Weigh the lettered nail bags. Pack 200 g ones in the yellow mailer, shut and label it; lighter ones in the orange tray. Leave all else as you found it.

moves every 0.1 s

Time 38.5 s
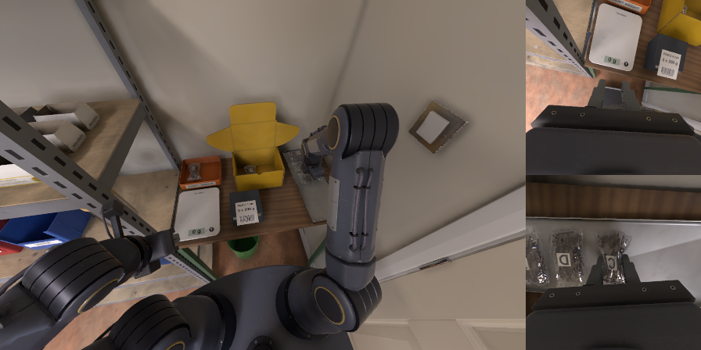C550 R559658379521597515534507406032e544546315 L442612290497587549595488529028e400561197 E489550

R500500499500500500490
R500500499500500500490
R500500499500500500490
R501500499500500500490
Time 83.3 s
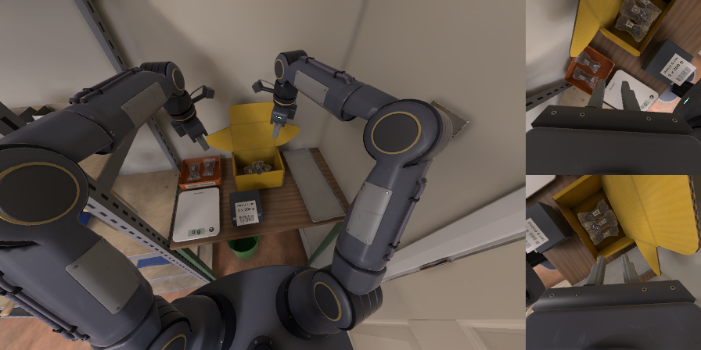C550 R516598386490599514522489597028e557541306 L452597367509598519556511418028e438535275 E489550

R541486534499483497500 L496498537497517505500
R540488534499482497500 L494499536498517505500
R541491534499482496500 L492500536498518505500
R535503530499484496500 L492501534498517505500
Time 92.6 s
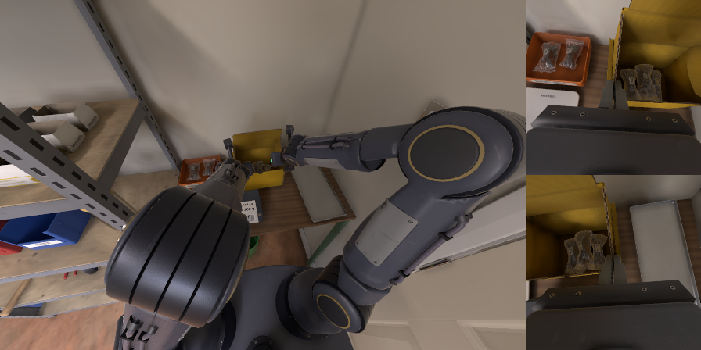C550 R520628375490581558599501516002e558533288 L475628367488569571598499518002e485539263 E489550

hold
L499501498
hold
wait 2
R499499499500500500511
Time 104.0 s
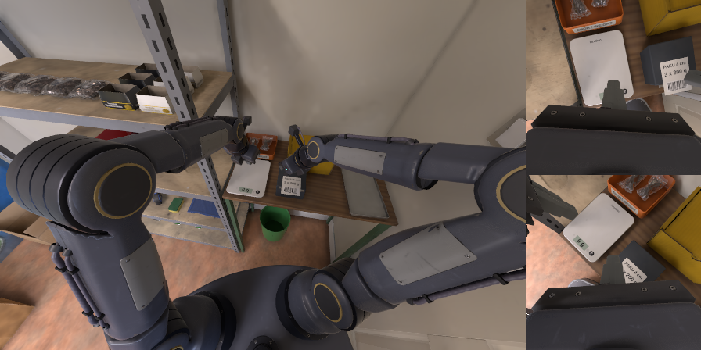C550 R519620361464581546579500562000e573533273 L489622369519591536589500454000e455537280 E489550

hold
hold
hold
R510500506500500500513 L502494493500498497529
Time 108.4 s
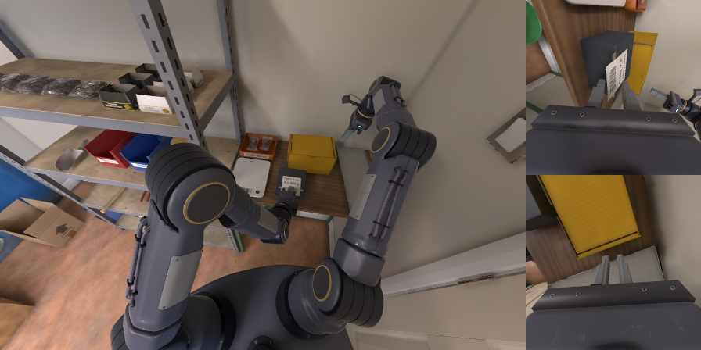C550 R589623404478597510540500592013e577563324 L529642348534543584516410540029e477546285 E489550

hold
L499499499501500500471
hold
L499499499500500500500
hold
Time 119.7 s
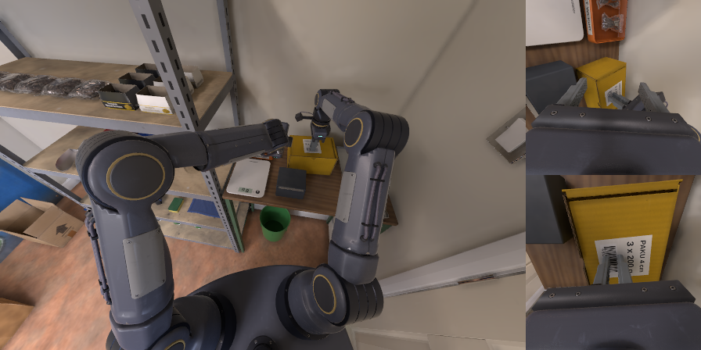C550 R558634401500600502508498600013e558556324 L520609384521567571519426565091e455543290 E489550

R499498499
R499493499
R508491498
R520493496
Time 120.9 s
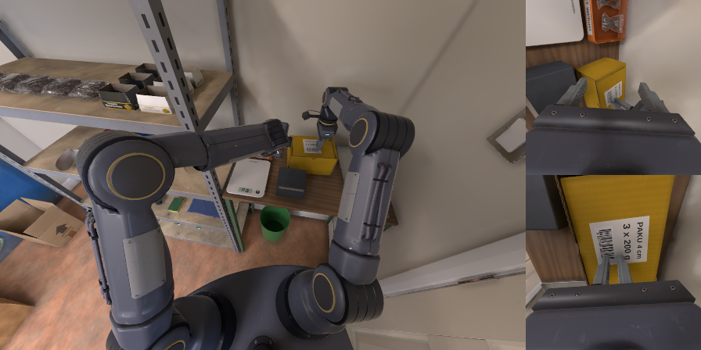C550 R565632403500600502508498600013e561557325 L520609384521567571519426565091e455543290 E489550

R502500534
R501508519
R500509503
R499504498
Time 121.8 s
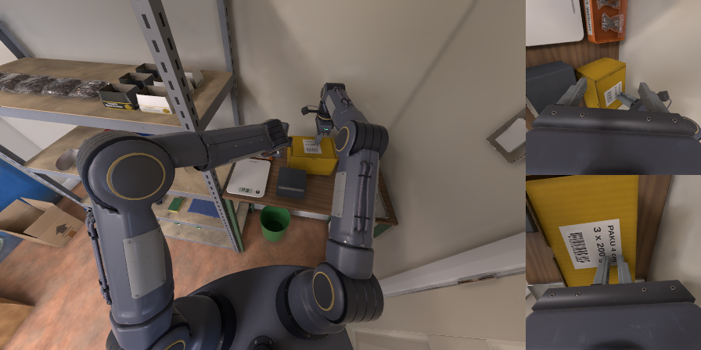C550 R565633412500600502508498600013e560567333 L520610384521567571519426565091e456543290 E489550

R500483497
R501477494501501501540
R505474486501505504540
R508476477501509507540
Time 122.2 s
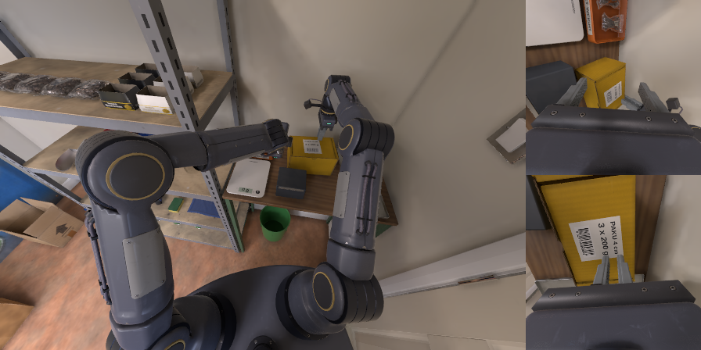C550 R566625410497600503511497599013e561563329 L520609384521567571519426565091e456543290 E489550

R512479471502512509540
R512483468503513510540
R512486469503512510540
R512487469502512511536
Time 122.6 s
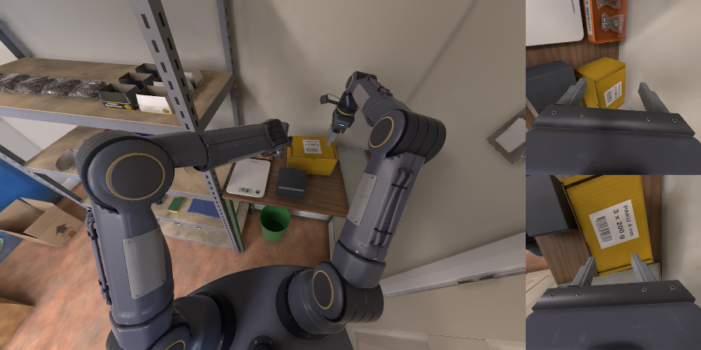C550 R572618398484598509529496595069e569551315 L520609384521567571519426565091e455543290 E489550

R513487470502513511500
R513486470502513510500
R511488474502511508500
R507491481501507506500
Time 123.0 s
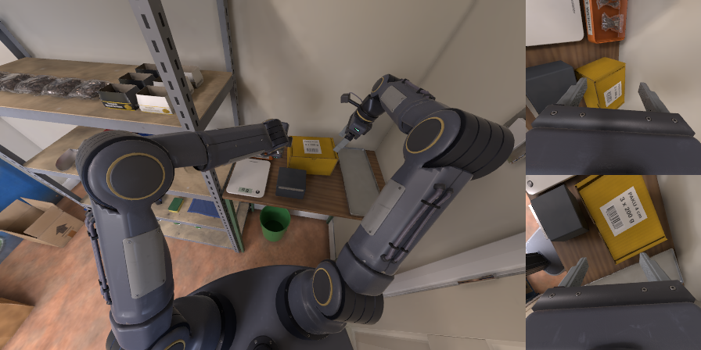C550 R577613386472595516547499589091e575543301 L520609384521567571519426565091e455543290 E489550

R503495490500504503500
hold
R500499498500500500500
hold
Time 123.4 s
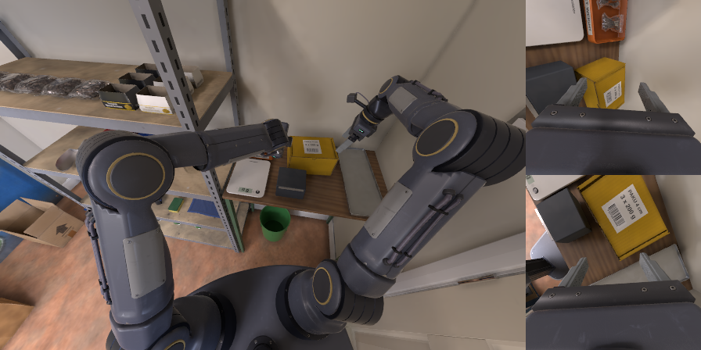C550 R578612384470594517550500587091e575542299 L520610384521567571519426565091e455543290 E489550

hold
hold
hold
hold
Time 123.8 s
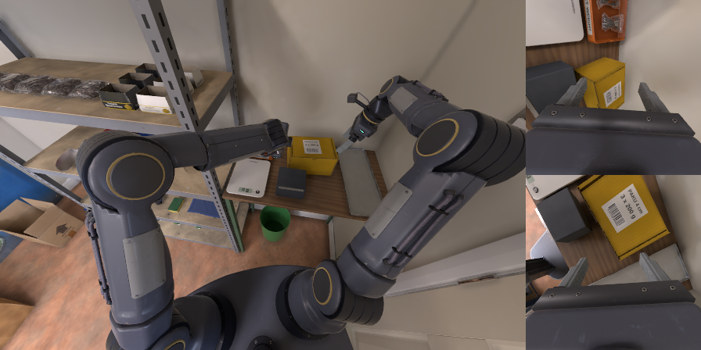C550 R578612384470594517549500587091e576542299 L520609384521567571519426565091e455543290 E489550

hold
hold
hold
hold
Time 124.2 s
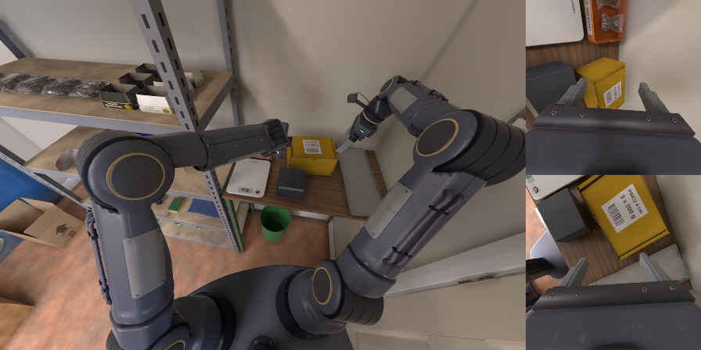C550 R578612384470594517549500587091e576542299 L520609384521567571519426565091e455543290 E489550

hold
hold
hold
hold
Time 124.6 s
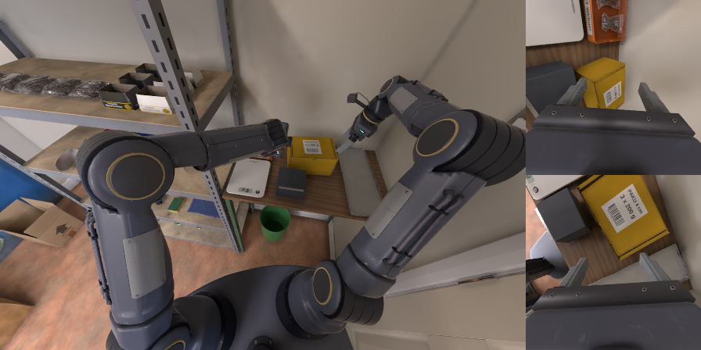C550 R578612384470594517549500587091e575542299 L520609384521567571519426565091e455543290 E489550

done
